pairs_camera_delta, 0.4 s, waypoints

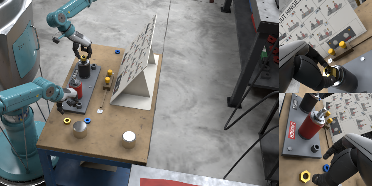R -299 63 1374, -8 70 71, 69 -47 55, 28, tips 15 16 125, 15 75 125, 6 43 74. L -265 -171 1543, -7 70 71, -99 0 -10, 11, tips 15 -29 124, 16 -66 125, 6 -44 63. Base. Camera 1123, 8 -70 -71

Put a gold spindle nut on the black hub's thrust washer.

R: position x=-5 y=+37 z=+12 rotation rx=+0.3 ry=+0.1 rz=-0.6 grip=-3 thumb thumb_x=+0 thumb_y=+2 thumb_z=+0 index index_x=+0 index_y=+0 index_z=+0 middle middle_x=+0 middle_y=+0 middle_z=+1 | L: position x=+0 y=+1 z=+0 rotation rx=+0.0 ry=+0.3 rz=+0.4 grip=-11 thumb thumb_x=+1 thumb_y=-13 thumb_z=-4 index index_x=+2 index_y=+13 index_z=-4 middle middle_x=+0 middle_y=+0 middle_z=+0 | base forward=+0 left=+0 turn_left=+0.0
